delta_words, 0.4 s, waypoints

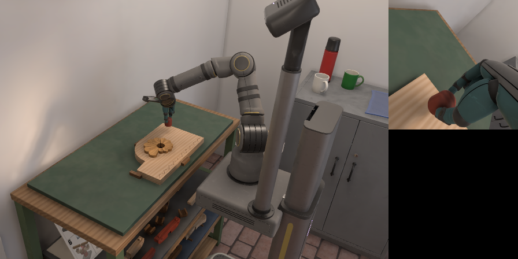R -54 842 1421, -1 100 0, 32 0 95, 16, tips 13 19 104, 12 58 105, 6 38 54. Base. Camera 948, 4 53 85, 100 -7 0

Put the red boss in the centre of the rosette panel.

R left 19 down 7 near 112 tipaway 0 close 15t500508498i501492498m500500500 B500500500
